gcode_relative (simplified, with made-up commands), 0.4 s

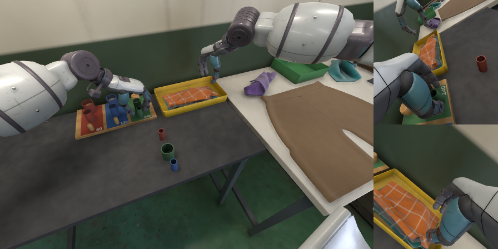R 718 -461 128, 0 0 -100, 100 0 0, 52, tips 21 22 153, 30 94 154, 6 94 154. L 745 -129 64, 1 -2 -100, -3 100 -2, 35, tips 22 -29 153, 30 -84 154, 6 -84 155. Head -32 49. Camera 219 -41 529, 56 -35 -75, -52 -85 0

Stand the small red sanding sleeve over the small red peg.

T1 G91 G1 X0.0 Y0.1 Z0.0 A0.0 B0.0 C0.0 S52.2
T2 G91 G1 X0.0 Y0.0 Z5.0 A0.0 B0.0 C0.0 S37.7
T2 M100 (thumb) 0.0 -1.3 0.0
T2 M100 (middle) 0.0 0.9 0.1
